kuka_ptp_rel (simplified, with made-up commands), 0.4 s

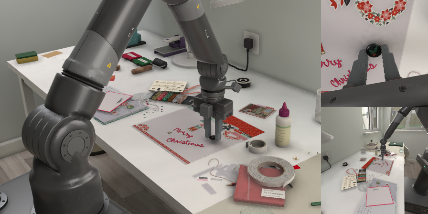R joints 0 36 5 111 -6 33 3, 576 39 24, 0 0 -100, 11 -99 0, 25. Camera -360 -784 702, 60 68 -42, 73 -68 -5

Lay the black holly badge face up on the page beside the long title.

PTP_REL {A1 0.01, A2 0.76, A3 -0.13, A4 -0.07, A5 -0.07, A6 -0.70, A7 -0.05}
GRIP(22.0)
